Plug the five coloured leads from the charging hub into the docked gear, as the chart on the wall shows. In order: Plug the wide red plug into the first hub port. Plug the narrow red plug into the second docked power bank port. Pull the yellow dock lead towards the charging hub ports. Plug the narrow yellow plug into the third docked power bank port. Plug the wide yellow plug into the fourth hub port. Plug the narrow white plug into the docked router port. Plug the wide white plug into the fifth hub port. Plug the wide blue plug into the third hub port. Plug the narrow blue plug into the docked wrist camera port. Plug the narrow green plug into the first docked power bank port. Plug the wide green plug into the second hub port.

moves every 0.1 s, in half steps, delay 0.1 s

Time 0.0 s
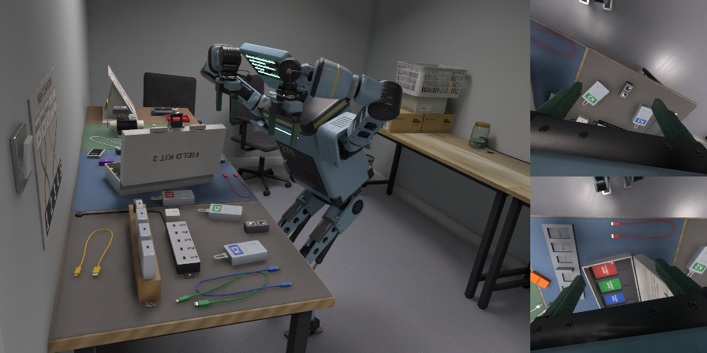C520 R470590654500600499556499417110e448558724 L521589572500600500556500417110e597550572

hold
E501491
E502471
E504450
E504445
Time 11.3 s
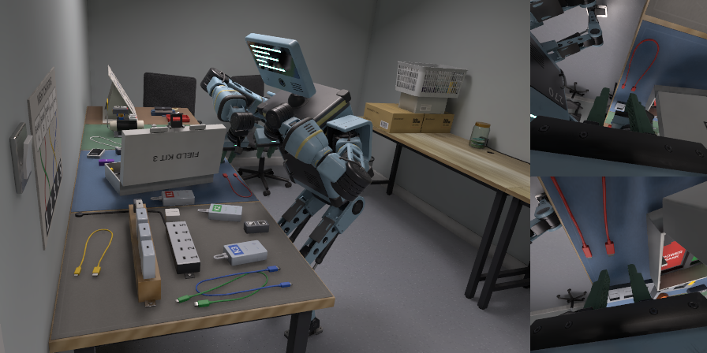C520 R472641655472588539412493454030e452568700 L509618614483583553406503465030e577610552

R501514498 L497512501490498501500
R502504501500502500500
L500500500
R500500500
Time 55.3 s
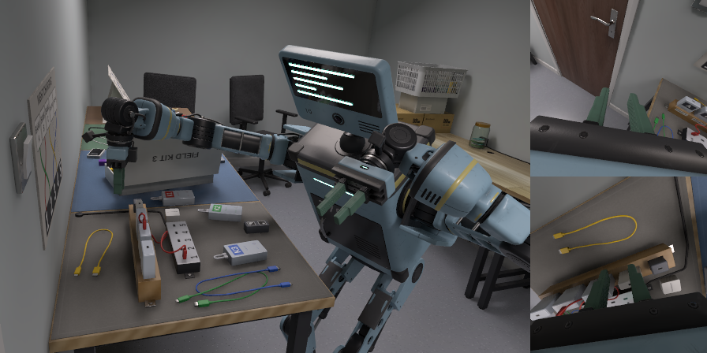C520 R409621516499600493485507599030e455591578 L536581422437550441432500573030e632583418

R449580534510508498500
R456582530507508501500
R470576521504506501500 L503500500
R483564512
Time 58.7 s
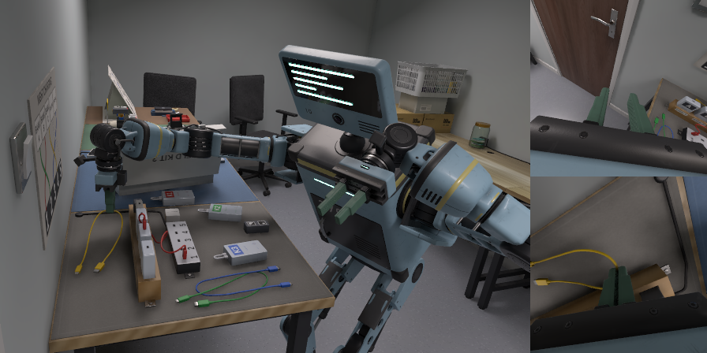C520 R403637522499600500491500600003e454599578 L537581422437550441432500573030e633583418

R527426476499500501500
R520430478496500507500
R516436480493500510500
R512440481492500509500
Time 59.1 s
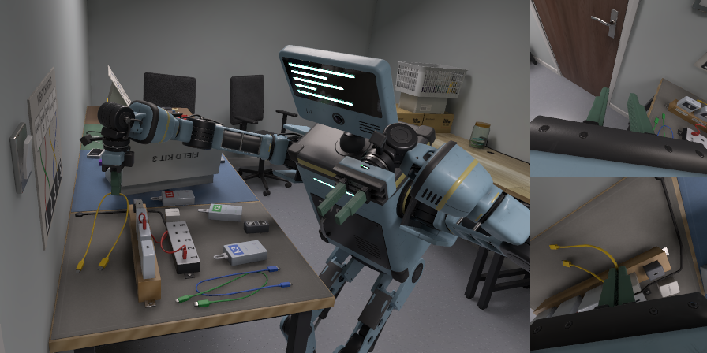C520 R408621517496600497491502600003e455591577 L537581422437550441432500573030e633583418

R506444484490500510500
R502448486492500512500
R500452489493500513500
R500456489493500513500
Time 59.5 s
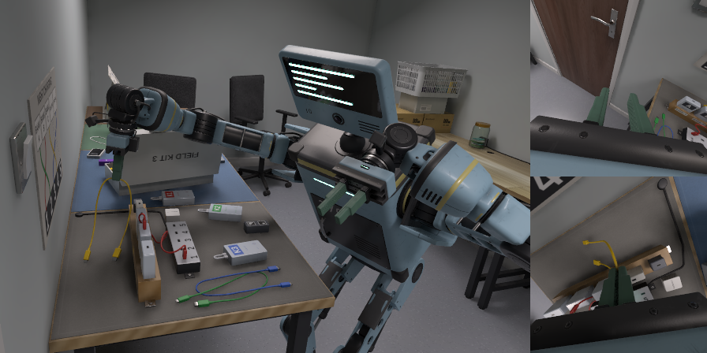C520 R410609514488599491491508599003e456586577 L537581422437550441432500573030e633583418

R498458490495502512500
R498456490495502512500
R498452490495500512500
R498448490495500514500
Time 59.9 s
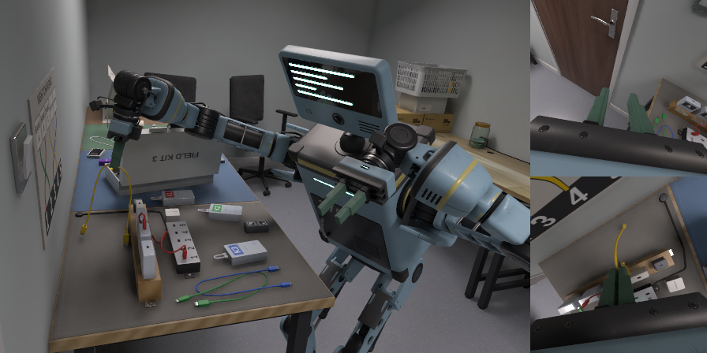C520 R409599512479597487491511599003e457582577 L537581422437550441432500573030e633583418

R498442490495500517500
R498436490495500517500
R498430493496502519500
R500426494498502520500
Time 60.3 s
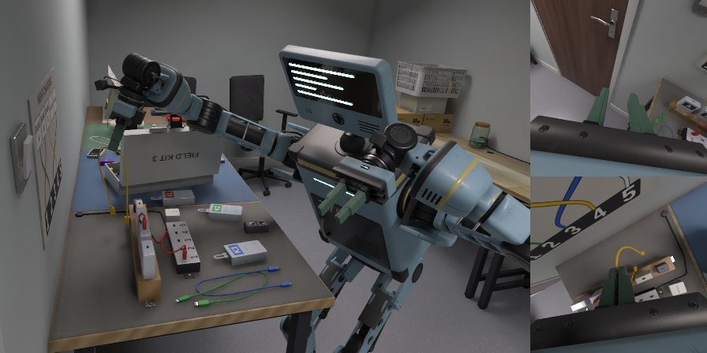C520 R409586510467593483489514598003e459576576 L537581422437550441432500573030e633583418

R504428496499500518500
R507432498499500516500
R510444501499500513500
R511456502499502510500
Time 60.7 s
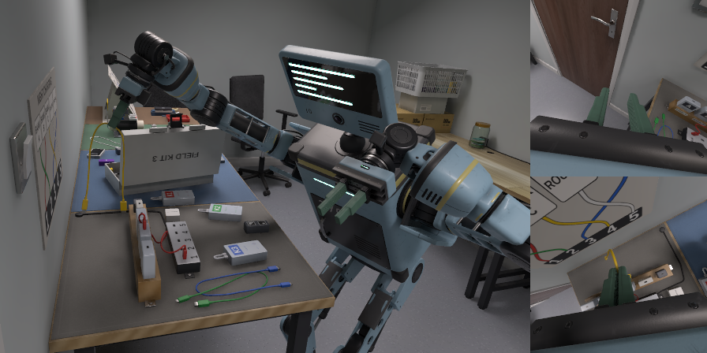C520 R410570509455588483488513598003e463568574 L537581422437550441432500573030e633583418

R510466504
R510472504500500503500
R509480503
R507486501500500503500
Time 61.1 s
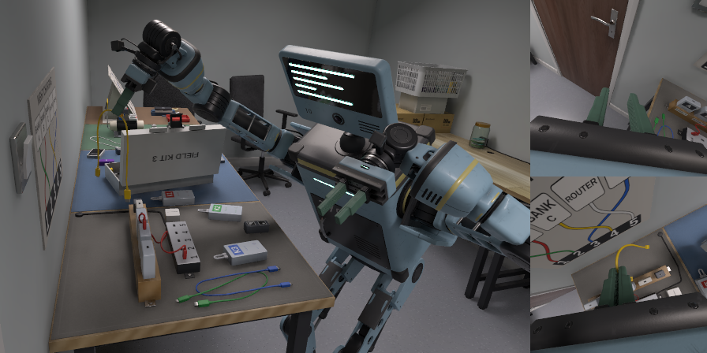C520 R412563510451586483488513598003e465564574 L537581422437550441432500573030e633583418

hold
R500498500500500500500
hold
hold
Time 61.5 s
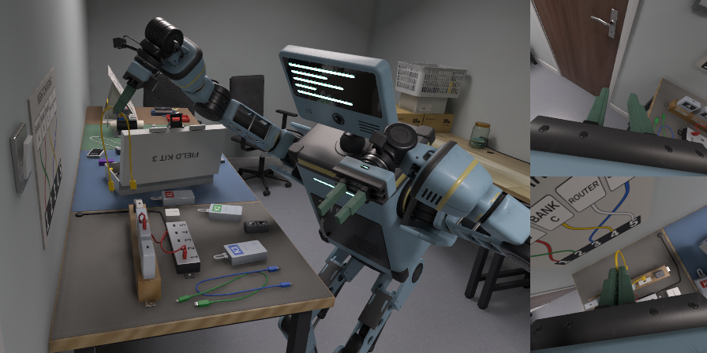C520 R413562510451585483488513598003e465564574 L537581422437550441432500573030e633583418

hold
B497501497
B487504489
B472509478
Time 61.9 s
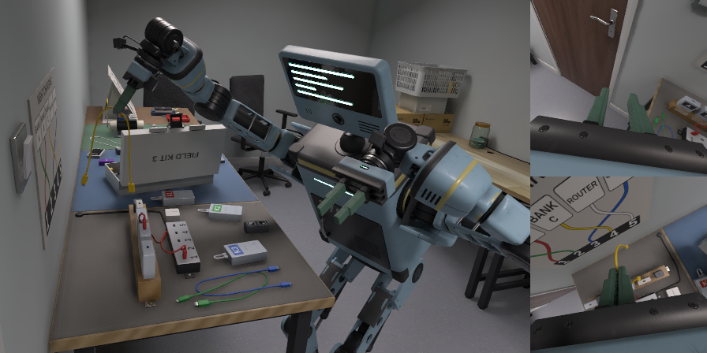C520 R413562511451586483489513599003e466563575 L536581422436550442432500574030e633583418

B459514467
B451518460
B448519458
B451518460
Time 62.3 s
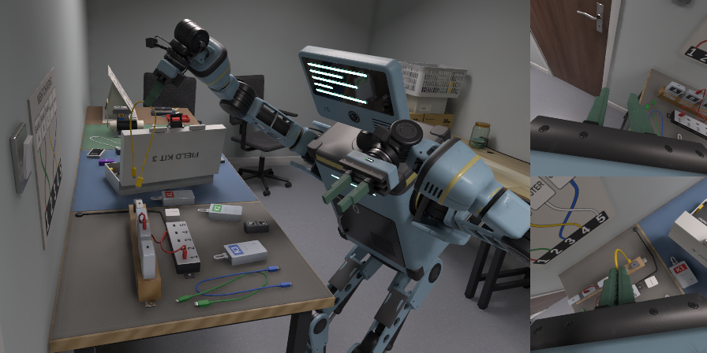C520 R428562539449585488499513599003e483563593 L541581437430550448440500580030e635583422

B459515466
B471510476
B486504488
hold
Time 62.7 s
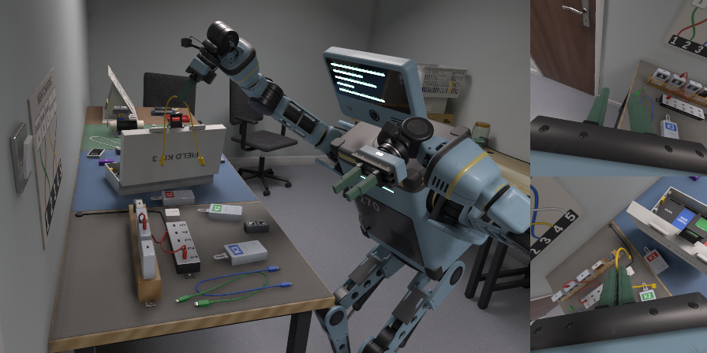C520 R444561561448585493508513599003e506564612 L547581449426550455448500585030e639583426

hold
hold
hold
hold
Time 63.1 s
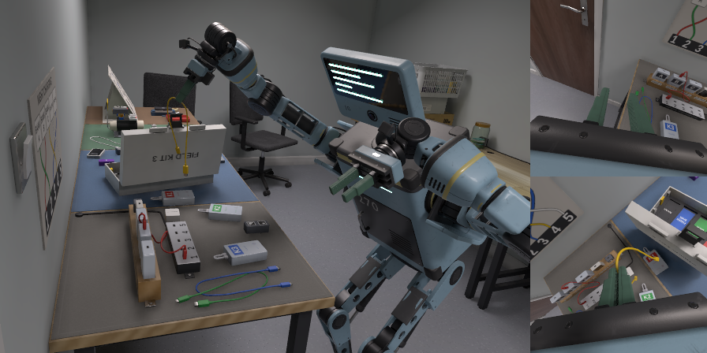C520 R442562560449586493508513599003e506564612 L545581449426550455448500585030e639583426

hold
hold
hold
hold
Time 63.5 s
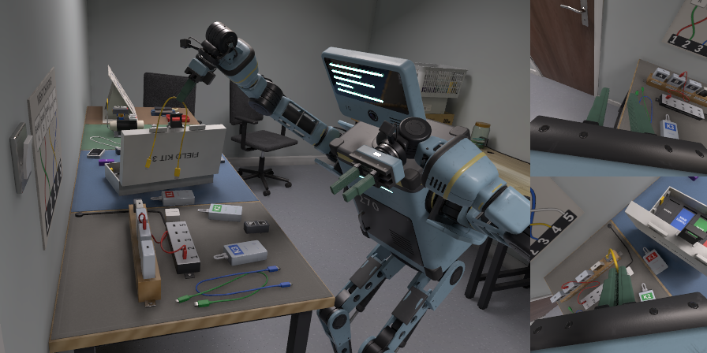C520 R442562560448585493508513599003e506563612 L546581449426550455448500585030e639583426

hold
hold
R504502498
R509502496503498499500
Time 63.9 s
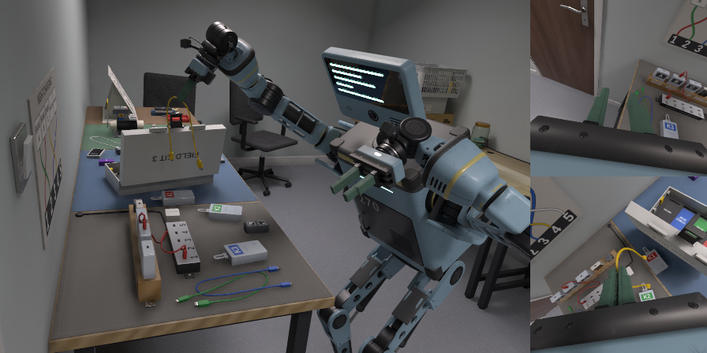C520 R442562560448585493508513599003e506563612 L546581449426550455448500585030e639583426

R515504495505496496500
R520506491508496495500
R529508487510494495500
R541510483513490489500
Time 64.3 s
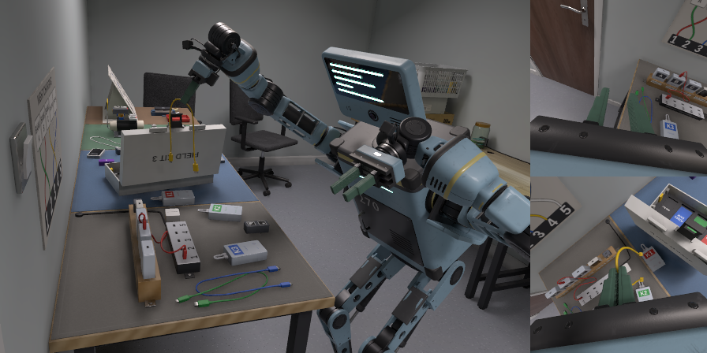C520 R446563559451587495506509599003e506563612 L546581449426550455448500585030e639583426

R559516475522482483500
R578522468530476478500e518472478
R594524461531468472500e535448481
R604520460531462468500e542440477
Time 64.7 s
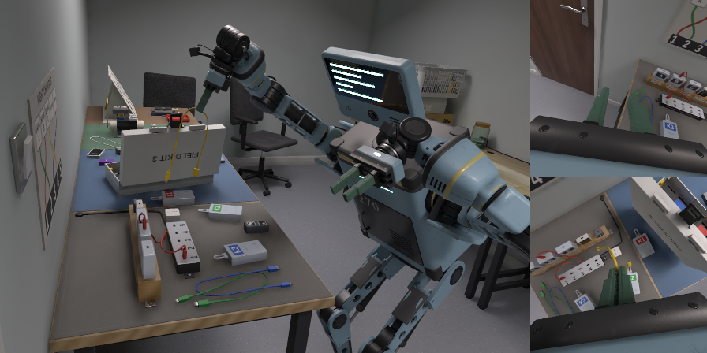C520 R461568553462593505490490599003e508561608 L546581449426550455448500585030e639583426

R606518459526456464500e541448471
R609516456521452466500e538458472
R605512454512448468500e528472477
R609508451508446472500e520482479
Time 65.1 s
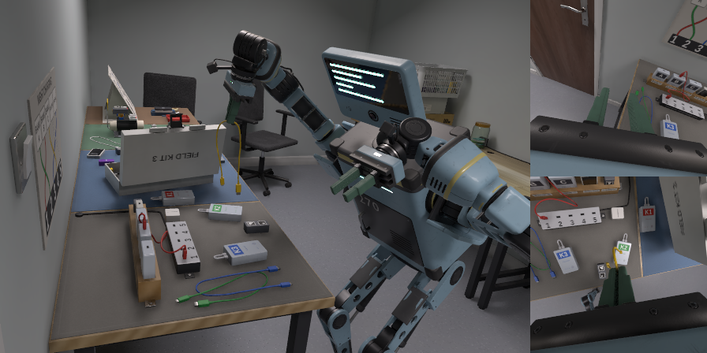C520 R484572544482597514454479586003e517549603 L546581449426550455448500585030e639583426

R609508451501442475500e510490483
R604510451497440477500
R604512451494436480500
R599516452490434485500
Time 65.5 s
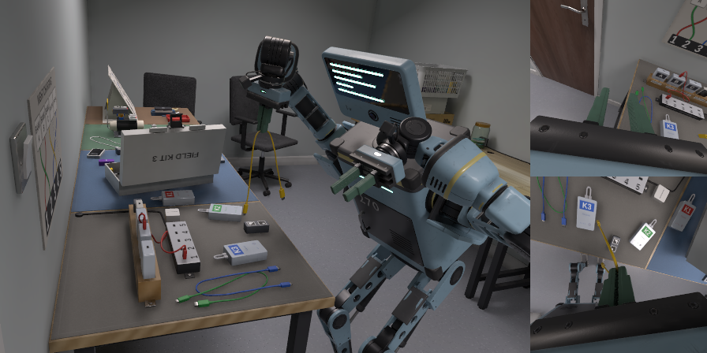C520 R508574534494599511418489556003e520547599 L546581449426550455448500585030e639583426

R586526459488438488500
R567534466489446491500
R542534477492462493500
R523526486493478496500
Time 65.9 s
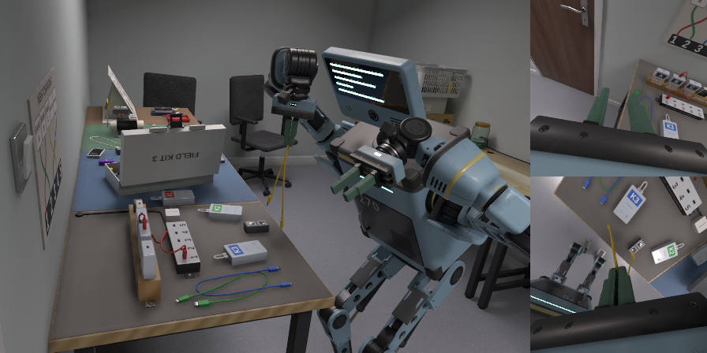C520 R525580526499600502401498516003e518549597 L546581449426550455448500585030e639583426

R511520493497488498500e495506504
R505516499498494499500
R504512498498496499500
R501508498
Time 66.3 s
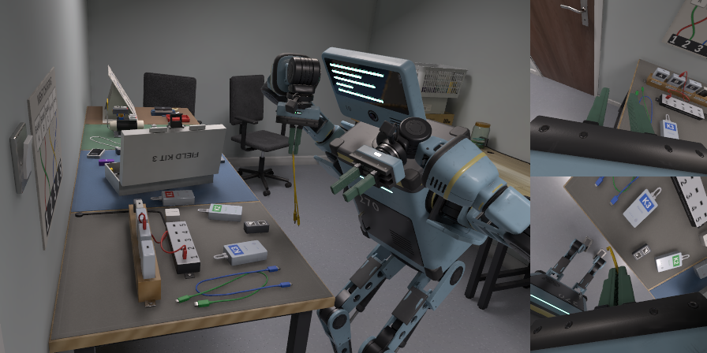C520 R528584524500600500400500508003e517551597 L546581449426550455448500585030e639583426

hold
hold
hold
hold
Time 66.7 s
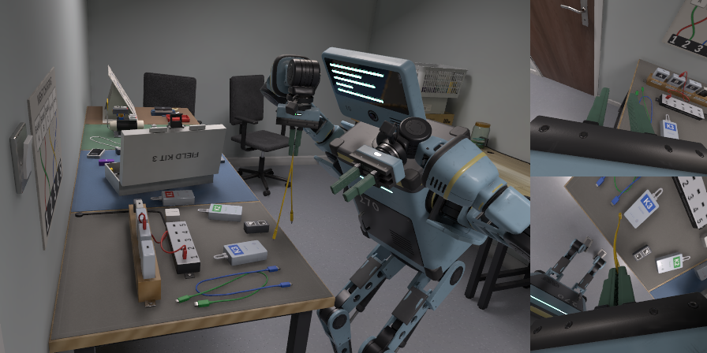C520 R528585524500600500400500507003e516552597 L546581449426550455448500585030e639583426

hold
hold
hold
hold
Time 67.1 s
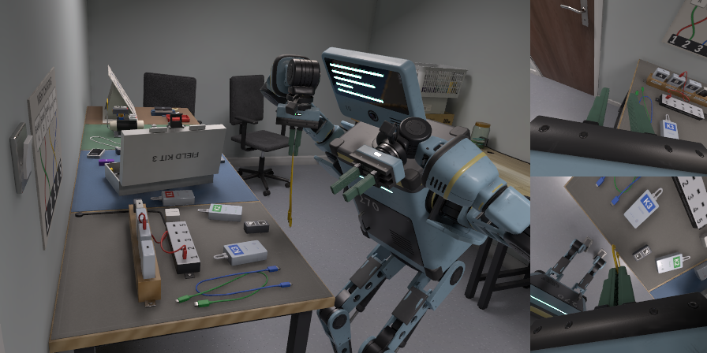C520 R528585524500600500400500507003e516552597 L546581449426550455448500585030e639583426

hold
hold
hold
hold
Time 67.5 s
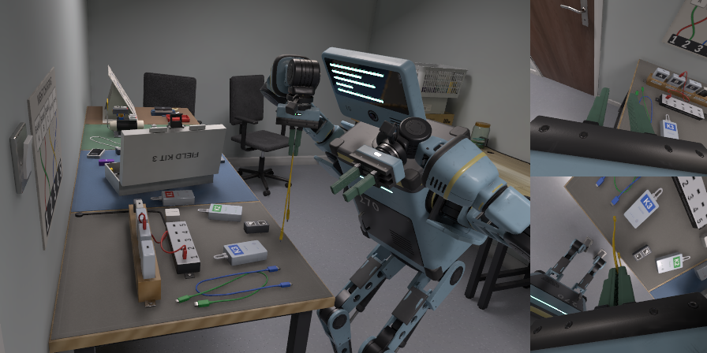C520 R528585524500600500400500507003e516552597 L546581449426550455448500585030e639583426

hold
hold
hold
hold
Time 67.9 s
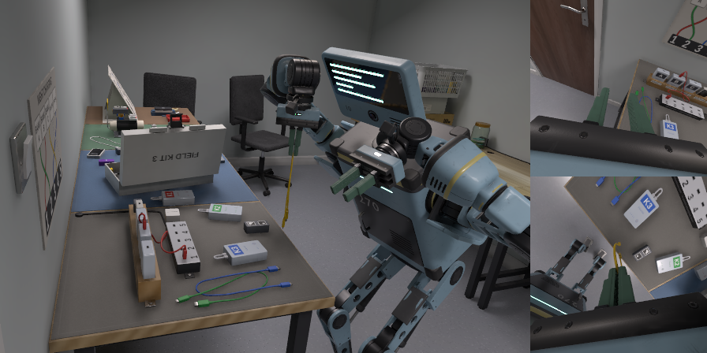C520 R528585524500600500400500507003e516552597 L546581449426550455448500585030e639583426

hold
hold
hold
hold
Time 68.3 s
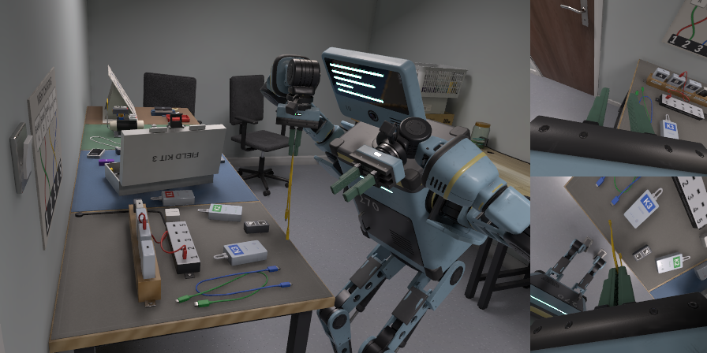C520 R528585524500600500400500507003e516552597 L546581449426550455448500585030e639583426

hold
hold
hold
hold
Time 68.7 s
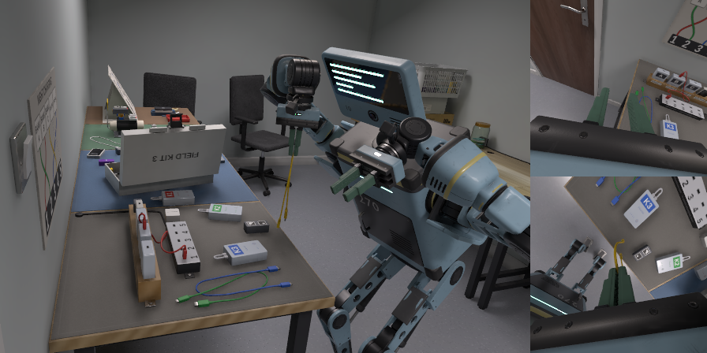C520 R528585524500600500400500507003e516552597 L546581449426550455448500585030e639583426

hold
hold
hold
hold
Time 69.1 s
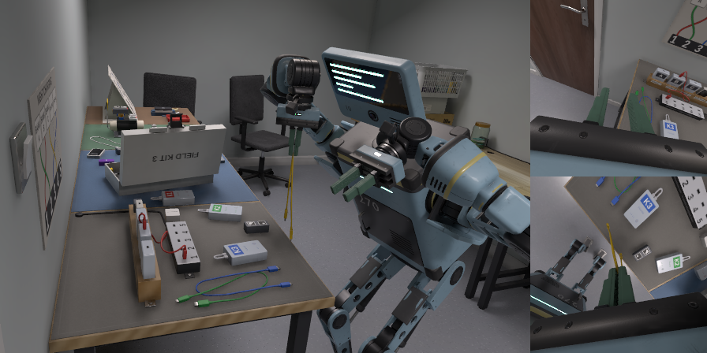C520 R528585524500600500400500507003e516552597 L546581449426550455448500585030e639583426

hold
hold
hold
hold
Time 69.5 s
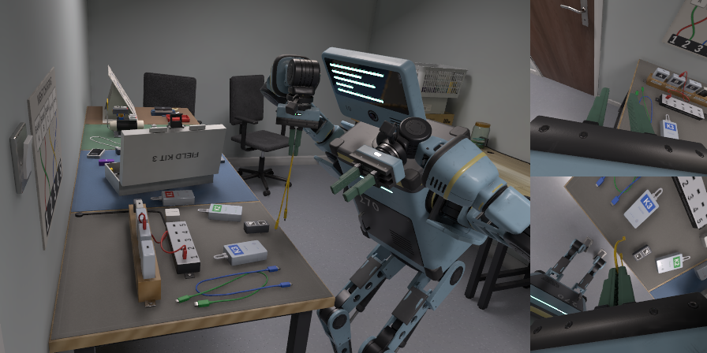C520 R528585524500600500400500507003e516552597 L546581449426550455448500585030e639583426

hold
hold
hold
hold
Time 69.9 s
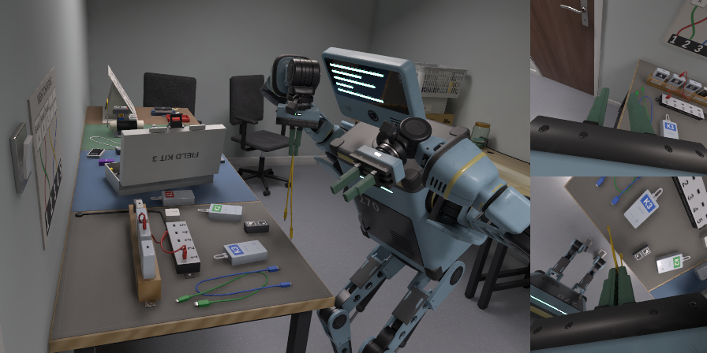C520 R528585524500600500400500507003e516552597 L546581449426550455448500585030e639583426

hold
hold
hold
hold
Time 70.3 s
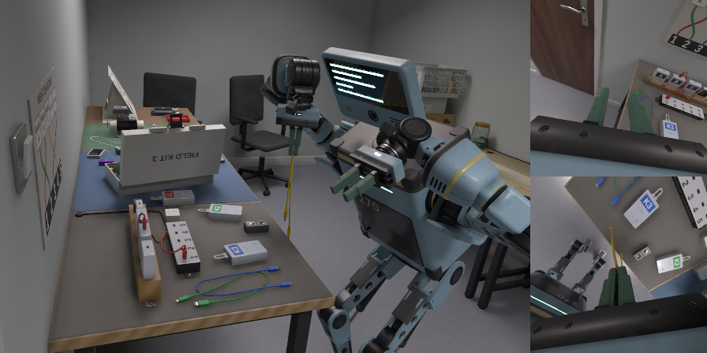C520 R528585524500600500400500507003e516552597 L546581449426550455448500585030e639583426

hold
hold
hold
hold
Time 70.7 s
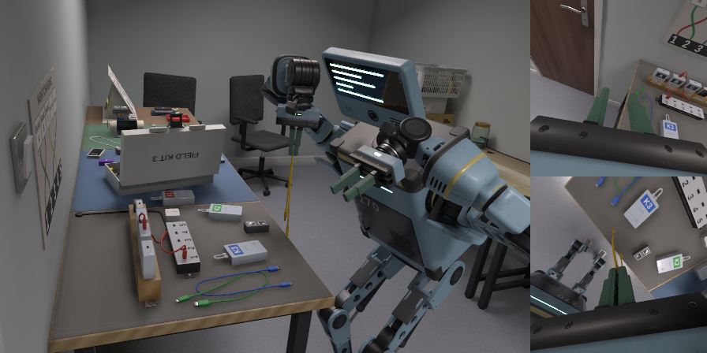C520 R528585524500600500400500507003e516552597 L546581449426550455448500585030e639583426

hold
hold
hold
hold
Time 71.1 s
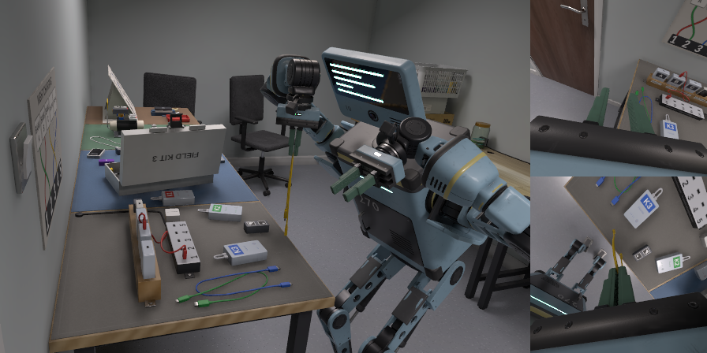C520 R528585524500600500400500507003e516552597 L546581449426550455448500585030e639583426

hold
hold
hold
hold
